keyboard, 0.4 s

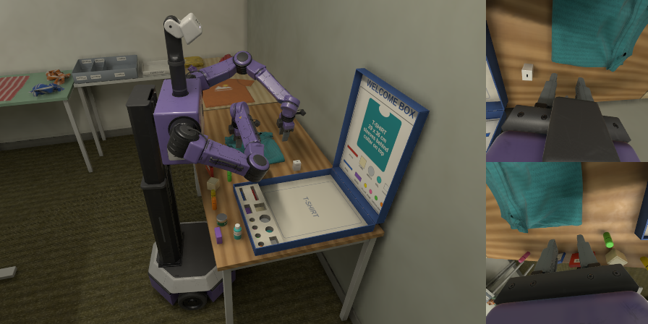R -32 888 1368, -7 97 25, 24 26 -94, 39. L 206 889 1429, -6 97 25, -24 -26 93, 39. Base. Camera 1056, 0 59 80, 100 0 0

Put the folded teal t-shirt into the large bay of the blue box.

R> f23 k1 z3 L> a1 f23 k1 z3
